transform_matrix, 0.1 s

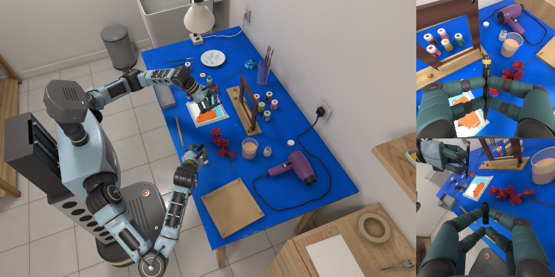R 455 -120 160, 44 71 -55, 50 -70 -51, 6, tips 19 -11 131, 19 11 131, -19 6 130, -19 -6 130. L 616 65 168, 53 -43 -73, -60 -80 3, 1, tips 19 9 107, 19 -8 107, -19 -8 107, -19 9 107. Base. Camera 304 -738 1185, 18 53 -83, 93 -38 -5
right matrix: 0.745 0.499 0.443 0.455 0.050 -0.704 0.708 -0.120 0.666 -0.506 -0.549 0.160; gripper: 0.006; thumb: 0.019 -0.011 0.131; index: 0.019 0.011 0.131; middle: -0.019 0.006 0.130; ring: -0.019 -0.006 0.130
left matrix: 0.596 -0.603 0.531 0.616 -0.428 -0.797 -0.426 0.065 0.680 0.027 -0.733 0.168; gripper: 0.001; thumb: 0.019 0.009 0.107; index: 0.019 -0.008 0.107; middle: -0.019 -0.008 0.107; ring: -0.019 0.009 0.107
base: 0.000 0.000 0.000

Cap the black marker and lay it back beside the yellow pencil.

right matrix: 0.749 0.517 0.413 0.451 -0.055 -0.574 0.817 -0.082 0.660 -0.635 -0.401 0.164; gripper: 0.000; thumb: 0.019 -0.005 0.129; index: 0.021 -0.001 0.126; middle: -0.019 -0.003 0.126; ring: -0.019 0.003 0.125
left matrix: 0.711 -0.450 0.540 0.592 -0.345 -0.893 -0.290 0.029 0.613 0.020 -0.790 0.214; gripper: 0.000; thumb: 0.019 -0.001 0.100; index: 0.019 0.006 0.093; middle: -0.019 0.006 0.095; ring: -0.019 -0.006 0.095
